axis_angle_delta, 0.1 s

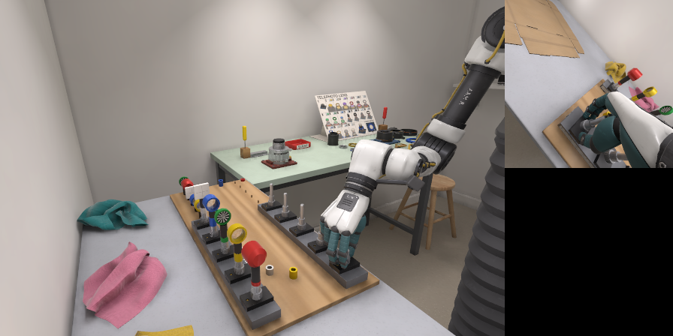R 466 -334 61, 0 -1 -100, 100 -4 0, 26, tips 15 26 125, 24 68 126, 7 67 125, -10 41 64, -21 39 57. Base. Camera 979 -102 459, -67 -66 -34, -69 72 -4

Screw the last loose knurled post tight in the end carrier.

position: 0.1 0.0 0.1; rotation: 0.02 0.00 1.00 27.9; gripper: 2.6; thumb: 0.0 0.0 0.0; index: 0.0 0.1 0.0; middle: 0.0 0.0 0.0; ring: 0.0 0.0 0.1; little: 0.0 0.0 0.2
base: 0.0 0.0 0.0
